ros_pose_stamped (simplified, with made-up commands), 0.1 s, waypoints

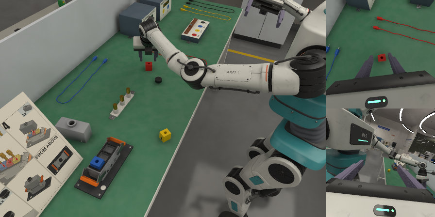R 341 -148 308, -33 94 -7, 93 33 14, 128. L 715 158 71, 36 -35 -87, -70 -72 0, 56. Base. Camera 4 877 753, 45 -54 -71, -74 -67 4
right_pose: {position: {x: 0.3407, y: -0.1479, z: 0.3081}, orientation: {x: -0.382, y: -0.624, z: -0.433, w: 0.527}}
right_gripper: {position: 0.1280}
left_pose: {position: {x: 0.7151, y: 0.1576, z: 0.0705}, orientation: {x: 0.895, y: -0.363, z: 0.239, w: 0.099}}
left_gripper: {position: 0.0562}
base: {forward: 0.0000, left: 0.0000, turn_left: 0.000}

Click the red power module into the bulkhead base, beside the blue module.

right_pose: {position: {x: 0.3399, y: -0.1486, z: 0.3080}, orientation: {x: -0.382, y: -0.624, z: -0.433, w: 0.527}}
left_pose: {position: {x: 0.7162, y: 0.1566, z: 0.0680}, orientation: {x: 0.894, y: -0.362, z: 0.243, w: 0.099}}
base: {forward: 0.0000, left: 0.0001, turn_left: 0.000}
